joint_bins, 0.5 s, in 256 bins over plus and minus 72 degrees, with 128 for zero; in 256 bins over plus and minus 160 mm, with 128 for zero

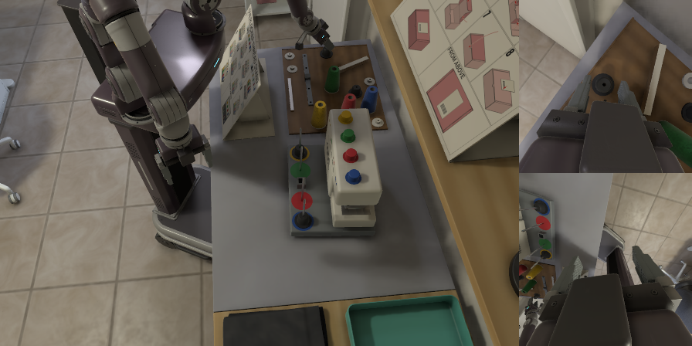R joints 33 -10 26 123 0 40 7, 275 -327 378, 0 0 -100, -64 -76 0, 94. L joints 54 47 68 45 -1 -14 1, 356 589 67, 34 45 -83, 80 -60 0, 52. Torso joints 822. Base. Camera 696 -778 1226, -25 49 -83, 92 39 -5

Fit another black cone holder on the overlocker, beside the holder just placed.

128 128 128 128 128 128 128 255 128 140 124 121 131 127 125 140 128 128 128 128
